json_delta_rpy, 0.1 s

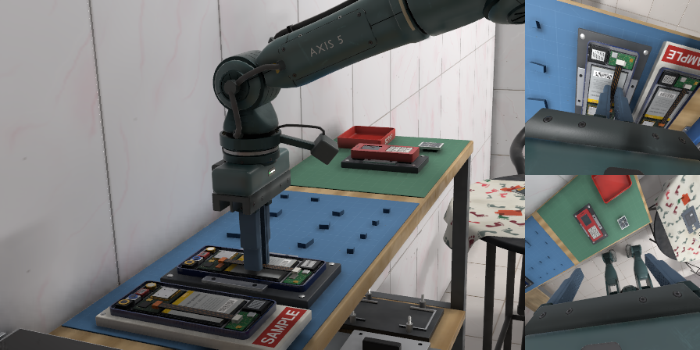R 415 30 282, 0 0 -100, 0 -100 0, 110. L 319 625 36, 0 0 -100, -28 96 0, 9. Camera -260 1240 382, 65 -71 -28, -75 -66 -4

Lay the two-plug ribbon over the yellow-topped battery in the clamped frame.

{"left": {"grip": 0.06}}
